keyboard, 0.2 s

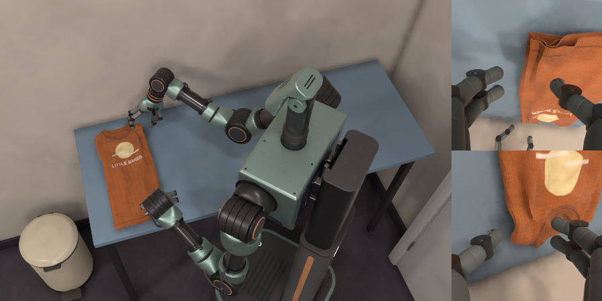R -302 1549 1136, -40 91 -12, -87 -42 -26, 54, tips 0 -36 146, 12 35 147, -12 35 147. L -213 1550 813, -9 87 49, -96 6 -29, 51, tips 0 35 146, 12 -33 147, -12 -33 147. Base. Camera 1616, 1 84 55, 100 -1 0

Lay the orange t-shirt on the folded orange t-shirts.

R> r12 s3 l2 z8 thumb 0 -3 0 index 0 4 0 middle 0 4 0 L> a2 r12 s4 i1 l3 z8 thumb 0 3 0 index 0 -2 0 middle 0 -4 0
